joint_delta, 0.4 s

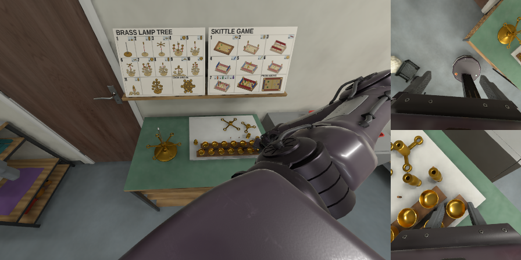R joints 33 101 -100 99 -14 -22 159, 194 -636 46, 12 -39 -91, -96 -30 0, 52. L joints 161 38 -136 110 -81 50 144, 416 231 503, 0 0 -100, 0 -100 0, 110. Torso joints 846. Base. Head -39 50. Camera 114 -51 753, 50 -40 -77, -62 -78 0

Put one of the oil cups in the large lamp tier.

R500505501506502496499479 B500500500
